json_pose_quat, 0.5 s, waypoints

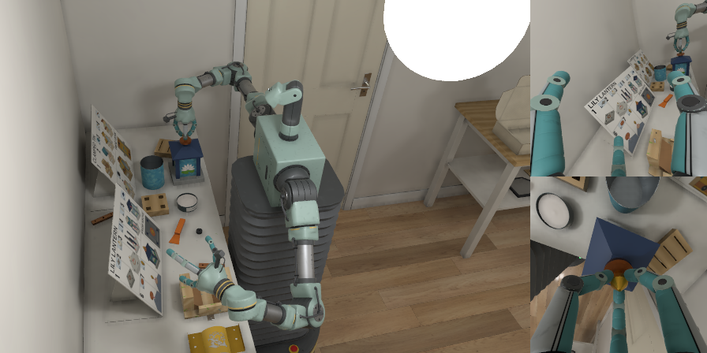R 322 -457 230, 1 -3 -100, -12 -99 3, 20, tips 0 -17 146, 16 9 146, -16 10 146. L 421 342 368, 49 -87 -7, -84 -50 22, 142, tips 0 82 147, 71 -41 147, -71 -41 147. Base. Camera 534 1266 1491, -25 -72 -65, -96 26 9
{"right": {"position": [0.322, -0.457, 0.230], "rotation": [0.015, 0.998, -0.059, 0.004], "gripper": 0.020, "thumb": [0.000, -0.017, 0.146], "index": [0.016, 0.009, 0.146], "middle": [-0.016, 0.010, 0.146]}, "left": {"position": [0.421, 0.342, 0.368], "rotation": [0.407, 0.669, -0.295, 0.547], "gripper": 0.142, "thumb": [0.000, 0.082, 0.147], "index": [0.071, -0.041, 0.147], "middle": [-0.071, -0.041, 0.147]}, "base": [0.000, 0.000, 0.000]}

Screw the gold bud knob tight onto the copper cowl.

{"right": {"position": [0.323, -0.458, 0.230], "rotation": [0.012, 0.782, -0.623, -0.003], "gripper": 0.005, "thumb": [0.000, -0.005, 0.141], "index": [0.001, 0.000, 0.138], "middle": [-0.001, 0.001, 0.138]}}
